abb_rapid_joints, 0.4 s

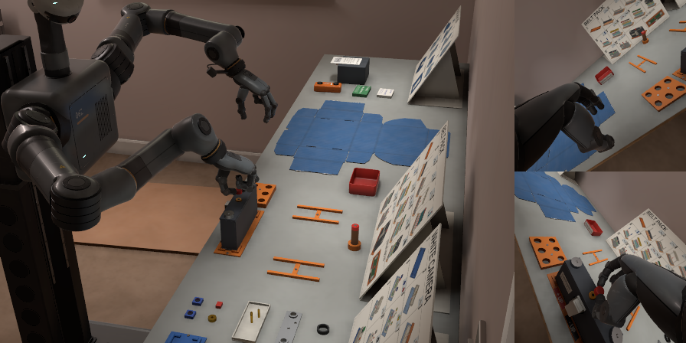R joints 64 61 -68 130 49 -67 61, 515 -25 955, 0 0 -100, 88 47 0, 5, tips 17 31 107, 25 59 109, 6 45 65, -13 42 58. L joints 118 122 -119 123 -94 51 -158, 466 334 1010, 0 0 -100, -100 5 0, 54, tips 17 -12 124, 27 -82 125, 6 -82 125, -13 -40 67. Torso joints 612. Base. Camera 930 -1412 1789, -23 85 -47, 97 24 -3
T_ROB_R: MoveAbsJ [64.4,60.5,-67.6,130.0,48.8,-67.0,61.0], vmax, fine, tool0;
T_ROB_R: g_MoveTo 4.9;
T_ROB_R: Set_thumb [16.8,30.7,106.9];
T_ROB_R: Set_index [25.1,59.2,108.7];
T_ROB_R: Set_middle [5.6,44.9,64.7];
T_ROB_R: Set_ring [-13.5,42.0,57.7];
T_ROB_L: MoveAbsJ [117.8,122.0,-118.8,123.0,-93.7,51.1,-158.2], vmax, fine, tool0;
T_ROB_L: g_MoveTo 53.8;
T_ROB_L: Set_thumb [16.7,-11.5,123.8];
T_ROB_L: Set_index [26.7,-81.9,124.7];
T_ROB_L: Set_middle [5.6,-81.7,124.6];
T_ROB_L: Set_ring [-13.1,-40.0,66.5];
Set_torso [611.9];
Set_base [0.0,0.0,0.0];

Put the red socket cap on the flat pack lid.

T_ROB_R: MoveAbsJ [62.5,60.3,-68.7,130.0,45.8,-65.7,61.6], vmax, fine, tool0;
T_ROB_R: g_MoveTo 0.0;
T_ROB_R: Set_thumb [18.8,33.6,105.9];
T_ROB_R: Set_index [25.1,55.8,107.2];
T_ROB_R: Set_middle [5.6,45.0,64.6];
T_ROB_R: Set_ring [-13.3,42.1,57.6];
T_ROB_L: g_MoveTo 53.7;
T_ROB_L: Set_thumb [16.7,-11.0,123.8];
T_ROB_L: Set_index [26.9,-82.1,124.7];
T_ROB_L: Set_middle [5.6,-81.5,124.5];
T_ROB_L: Set_ring [-13.3,-40.7,65.8];
